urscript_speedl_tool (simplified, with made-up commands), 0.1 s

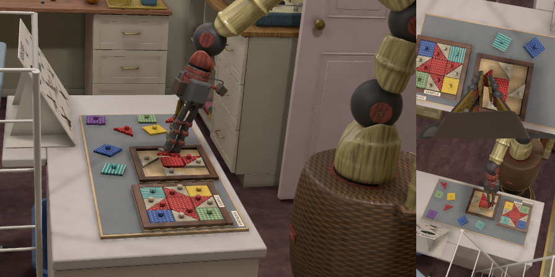R -37 698 1604, -27 95 -14, -45 0 89, 9. Camera 795, 3 39 92, 100 -8 0

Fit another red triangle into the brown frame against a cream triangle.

speedl(in_tool([-0.059, -0.002, 0.007, 0.02, 0.01, -0.05]), a=5)
rq_move(240)
